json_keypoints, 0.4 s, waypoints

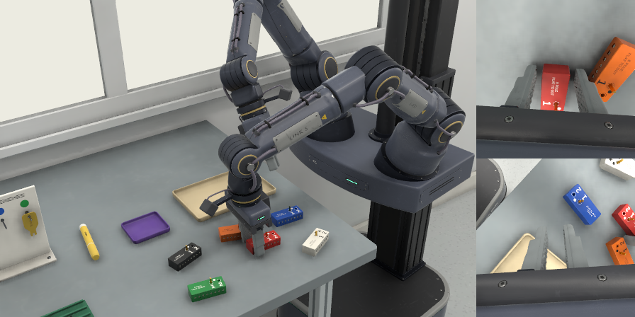R 436 29 99, -3 49 -87, 74 60 31, 18. L 599 142 18, -11 2 -99, -19 -98 0, 44. Camera 1216 872 784, -54 -67 -50, -77 64 -3
{"right": {"points": [440.0, -29.7, 203.5, 421.8, 17.6, 93.1, 450.2, 40.4, 104.8]}, "left": {"points": [612.0, 139.8, 137.3, 593.3, 111.0, 18.0, 605.1, 173.5, 18.0]}}

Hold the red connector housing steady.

{"right": {"points": [440.0, -29.7, 203.5, 421.9, 17.6, 93.0, 450.3, 40.4, 104.7]}, "left": {"points": [611.2, 139.4, 137.7, 597.1, 132.3, 18.3, 601.0, 151.9, 18.4]}}
